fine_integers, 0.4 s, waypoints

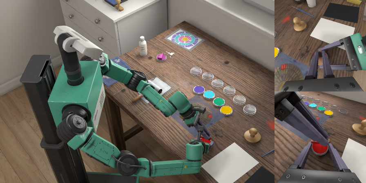R 587 34 19, 22 73 -64, 96 -29 0, 57. L 594 37 61, 57 -18 -80, -29 -96 0, 11. Camera 518 -1091 1438, -14 71 -69, 99 12 -8
58651,3364,1870,-19818,-14652,-9228,5719,59417,3652,6077,28615,-4305,9521,1146

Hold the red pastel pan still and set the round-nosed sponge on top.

58663,3359,1760,-19834,-14668,-9204,5400,59521,3680,5010,28619,-4287,9513,1069
